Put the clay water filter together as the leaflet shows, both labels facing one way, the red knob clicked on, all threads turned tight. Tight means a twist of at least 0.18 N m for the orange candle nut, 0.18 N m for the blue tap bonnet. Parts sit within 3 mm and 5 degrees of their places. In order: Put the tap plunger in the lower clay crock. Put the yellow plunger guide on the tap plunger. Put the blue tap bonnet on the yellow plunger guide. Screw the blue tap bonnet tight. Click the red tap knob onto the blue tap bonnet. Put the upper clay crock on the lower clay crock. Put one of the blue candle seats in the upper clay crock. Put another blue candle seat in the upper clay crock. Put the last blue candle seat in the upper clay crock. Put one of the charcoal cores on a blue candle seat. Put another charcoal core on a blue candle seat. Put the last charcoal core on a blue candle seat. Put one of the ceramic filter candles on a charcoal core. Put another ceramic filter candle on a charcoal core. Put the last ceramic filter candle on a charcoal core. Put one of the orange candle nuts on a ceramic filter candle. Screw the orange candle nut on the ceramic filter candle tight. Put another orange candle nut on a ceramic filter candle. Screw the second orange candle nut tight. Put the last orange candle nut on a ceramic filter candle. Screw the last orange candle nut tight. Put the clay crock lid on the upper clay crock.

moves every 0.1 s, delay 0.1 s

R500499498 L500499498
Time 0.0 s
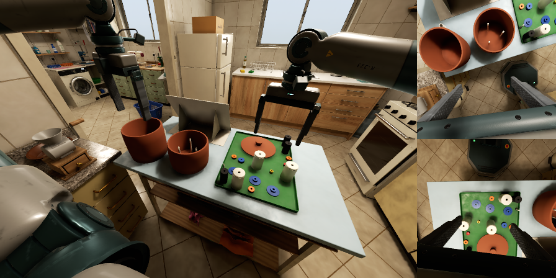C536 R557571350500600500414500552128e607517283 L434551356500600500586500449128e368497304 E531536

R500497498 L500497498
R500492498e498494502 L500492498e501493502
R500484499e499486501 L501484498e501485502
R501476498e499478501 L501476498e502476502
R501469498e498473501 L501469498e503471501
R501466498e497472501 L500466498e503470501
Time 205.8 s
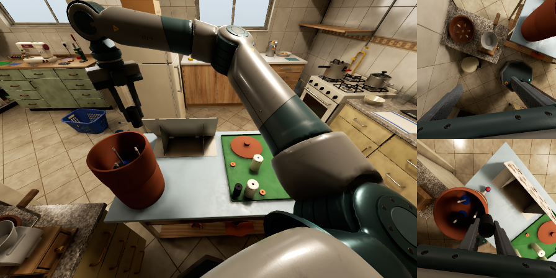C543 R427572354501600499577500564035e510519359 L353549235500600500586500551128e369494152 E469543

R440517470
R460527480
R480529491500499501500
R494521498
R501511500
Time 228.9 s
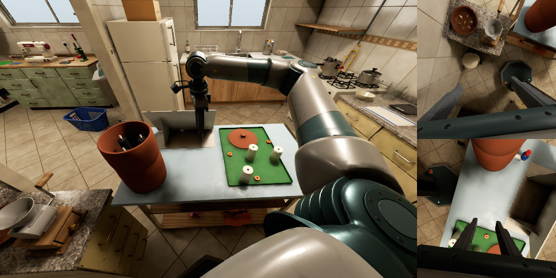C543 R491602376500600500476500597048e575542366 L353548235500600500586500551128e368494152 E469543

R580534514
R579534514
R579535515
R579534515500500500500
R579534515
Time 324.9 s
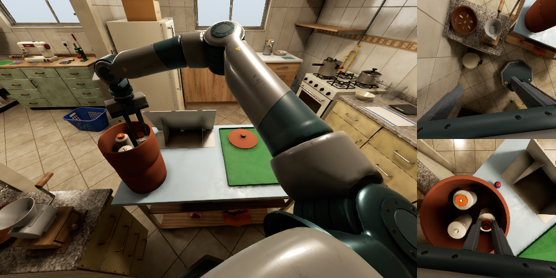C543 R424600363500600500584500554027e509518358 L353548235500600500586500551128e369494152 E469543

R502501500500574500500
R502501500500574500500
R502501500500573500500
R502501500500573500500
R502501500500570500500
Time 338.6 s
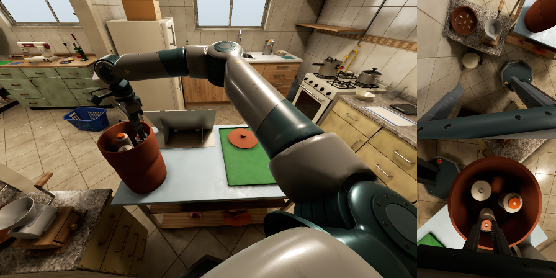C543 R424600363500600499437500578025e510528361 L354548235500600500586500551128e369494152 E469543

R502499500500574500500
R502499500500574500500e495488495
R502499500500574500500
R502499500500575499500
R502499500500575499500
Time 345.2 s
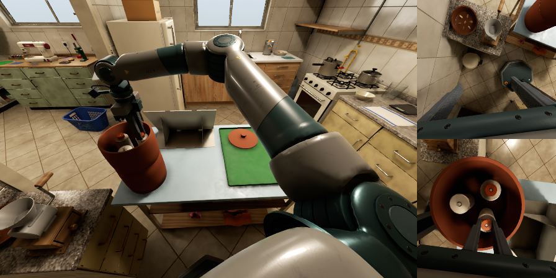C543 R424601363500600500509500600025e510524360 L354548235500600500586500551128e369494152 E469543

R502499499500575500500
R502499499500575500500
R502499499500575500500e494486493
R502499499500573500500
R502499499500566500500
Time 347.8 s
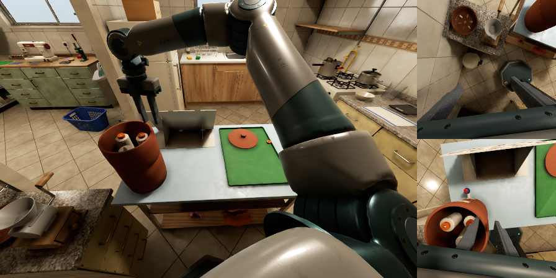C543 R442585369500600501598500482040e523506357 L354548235500600500586500551128e369494152 E469543

R582526527499478499500
R581529526499476499500
R579532526500475499500e570526507
R580533526500474500500e569528503
R580535526500473500500e567529499
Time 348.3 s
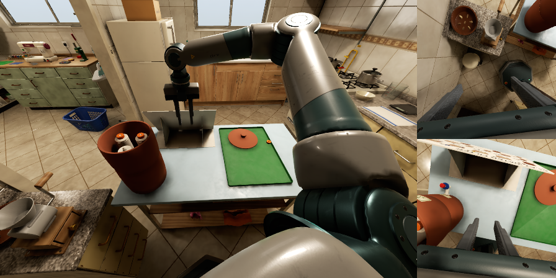C543 R475597380500600500599500516040e555514363 L353548235500600500586500551128e368494152 E469543

R580535526500472500500e565530495
R579535526500471500500
R579535526500471499500
R578535526500470499500
R578535526501470499500
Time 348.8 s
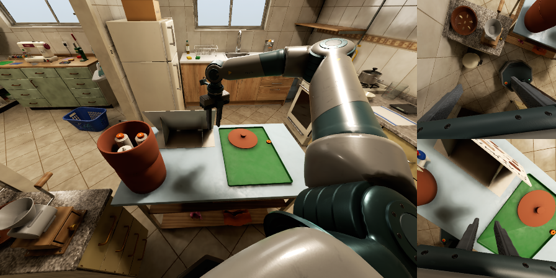C543 R507611391500600499584501554040e583527361 L353548235500600500586500551128e368494152 E469543

R579535526501470500500e549527481
R579534526501471500500e544523480
R579534526500471500500
R578534526500472499500
R578535526500472500500
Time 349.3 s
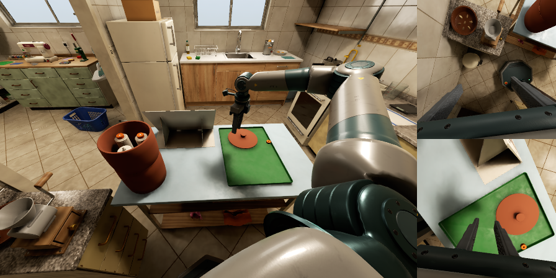C543 R540626403500600499555501584040e604538353 L353548235500600500586500551128e368494152 E469543

R578534526501473500500
R579535526501475500500
R579534526501476499500e515513488
R578534526501478499500
R576534526501479499500
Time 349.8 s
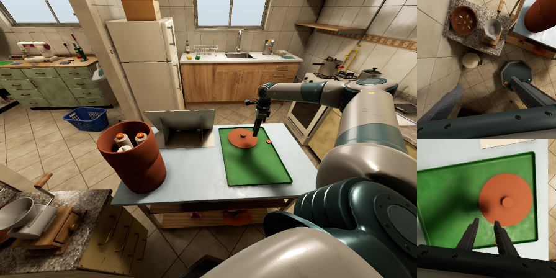C543 R572641414499600499521501598040e615547345 L353548235500600500586500551128e368494152 E469543

R573535524501482500500
R565535521501485500500
R547534515501489499500
R528529509501492499500
R511518504
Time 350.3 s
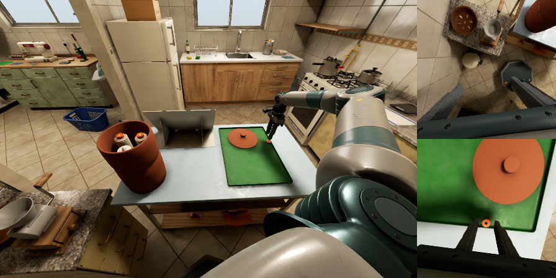C543 R599656422500600499498501600040e614553346 L353548235500600500586500551128e368494152 E469543

hold
hold
R500499499
hold
hold
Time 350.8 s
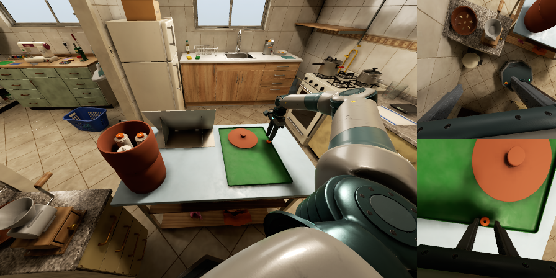C543 R601659423500600500495500600040e612555347 L353548235500600500586500551128e368494152 E469543

hold
Re500504499
hold
Re503510496
hold
Re503512496
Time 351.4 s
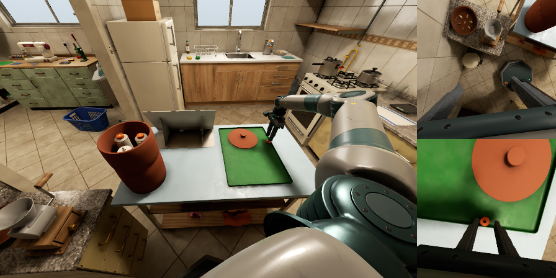C543 R600659423500600500495500600040e613557347 L353548235500600500586500551128e368494152 E469543

hold
hold
hold
hold
hold
R501507497500499500500
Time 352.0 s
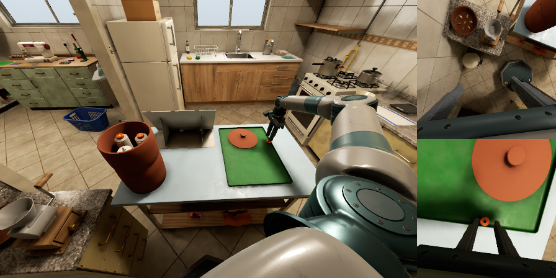C543 R601660423500600500496500600040e614560346 L353548235500600500586500551128e368494152 E469543

R503515495
R503520495501499500500
R502518497
R501515498
R500512499
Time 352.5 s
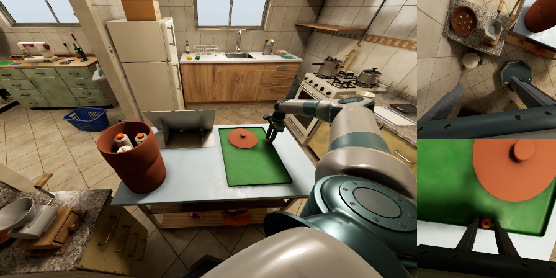C543 R601666422500600500494500600040e614562346 L353548235500600500586500551128e368494152 E469543

R500507499
R500503499
hold
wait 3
R499498499
R498498498
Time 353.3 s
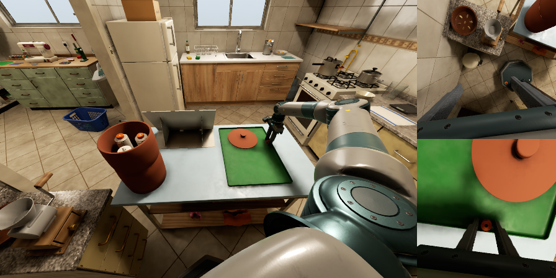C543 R601669422500600500494500600040e613564346 L353548235500600500586500551128e368494152 E469543

hold
hold
R500499499
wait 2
R500499499500500500460
hold
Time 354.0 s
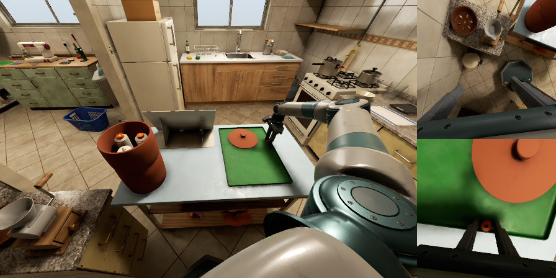C543 R601669422500600500494500600040e613563346 L353548235500600500586500551128e368494152 E469543

hold
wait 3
R500497499500499500500
R499489498500498500500
R496479497500496500500
R485467492500493500500
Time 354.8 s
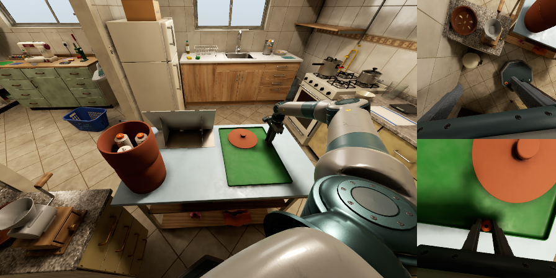C543 R601668422500600500494500600027e613563346 L353548235500600500586500551128e368494152 E469543

R472459487500489500500
R453456479500483500500
R440457473499479501500
R431460469499476501500e503486499
R428461468499473500500e497486504
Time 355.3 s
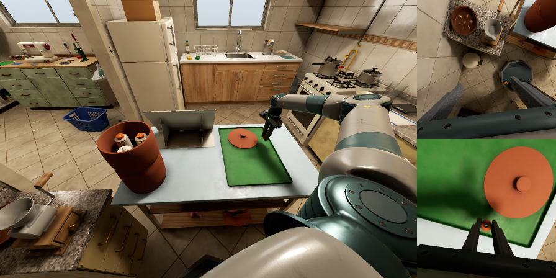C543 R588653417500600501476499597027e619557342 L353548235500600500586500551128e368494152 E469543

R427462468499471500500
R427462467499469500500
R427462467499467501500
R427462467499466501500
R427462467499464501500
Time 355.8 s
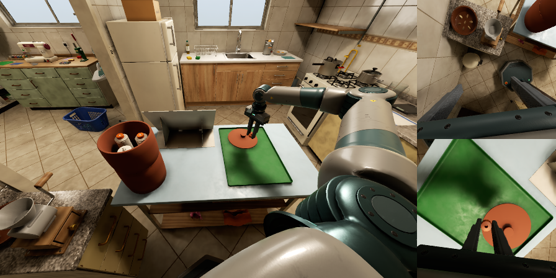C543 R558637404500600501439500579027e616552344 L353548235500600500586500551128e368494152 E469543

R426463467499463500500e466486525
R426463467499462500500e463484526
R427462467499462500500e457481527
R427462467500462500500e452480527
R428463467500461500500
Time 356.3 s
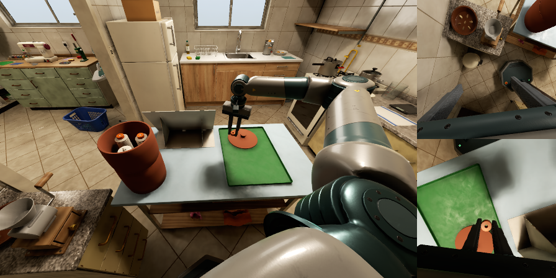C543 R528622391500600500407500538026e604547353 L353548235500600500586500551128e368494152 E469543

R428462468500461500500
R428462467499461500500
R428462468499461501500
R428462467499462501500e435476517
R428462468500462501500
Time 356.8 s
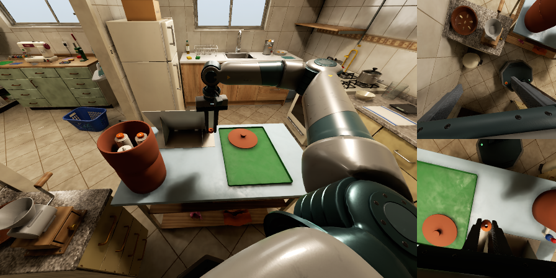C543 R497606378500600500402500482026e581538364 L353548235500600500586500551128e368494152 E469543

R429463467500463500500
R428463467500464500500
R428465467500465500500
R427468467500467501500e423481497
R426472467500468501500e422482492
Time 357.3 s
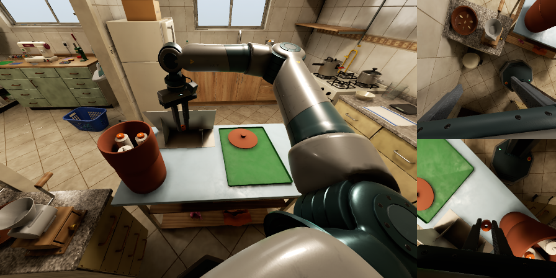C543 R467591365501600500424500435026e552529368 L353548235500600500586500551128e368494152 E469543

R424477466500470501500
R423482465500472501500
R422488465500474501500
R425495466501476501500
R436512471501479501500
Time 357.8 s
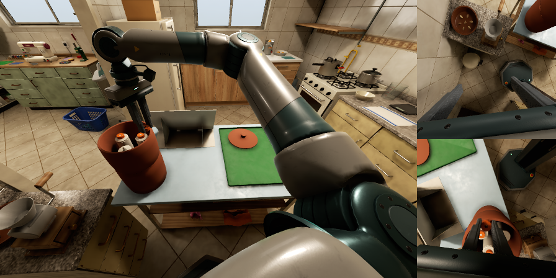C543 R435582352501600499459499409026e519524363 L353548235500600500586500551128e369494152 E469543

R450529477501483502500e450517483
R471538487500489502500
R488535494
R498523500
hold
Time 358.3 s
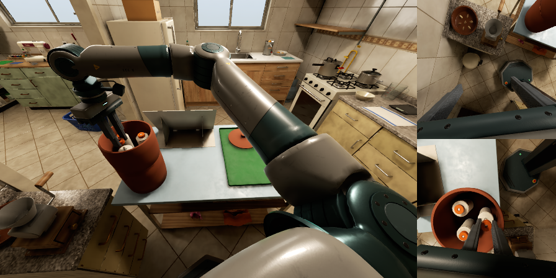C543 R415592343500600500481500402026e500529357 L354548235500600500586500551128e369494152 E469543

R502503500
hold
hold
hold
hold
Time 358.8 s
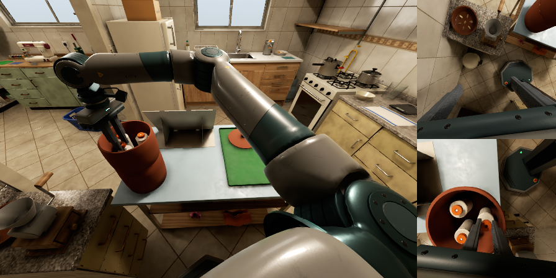C543 R415595343500600500481500402026e500531357 L354548235500600500586500551128e369494152 E469543

hold
R504499500
R504499500
hold
R502499500
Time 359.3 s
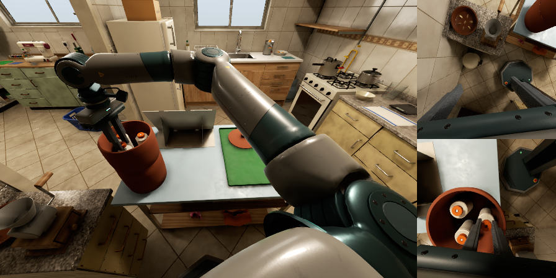C543 R416595343500600500481499402026e500531358 L354548235500600500586500551128e369494152 E469543

hold
hold
R501501500
R501502500
R501502500
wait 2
